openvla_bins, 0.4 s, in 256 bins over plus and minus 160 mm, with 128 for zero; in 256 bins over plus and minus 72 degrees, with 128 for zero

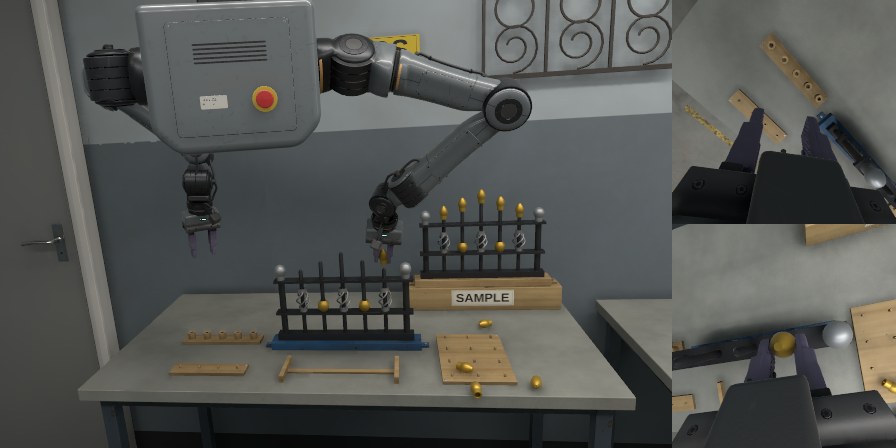R 131 91 1414, 3 73 68, 99 6 -12, 25. L -379 76 1451, -3 91 40, 87 -17 46, 44. Base. Camera 1468, -6 -97 -24

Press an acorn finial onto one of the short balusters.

130 136 130 129 127 133 0 128 128 128 128 128 128 119 128 128 128
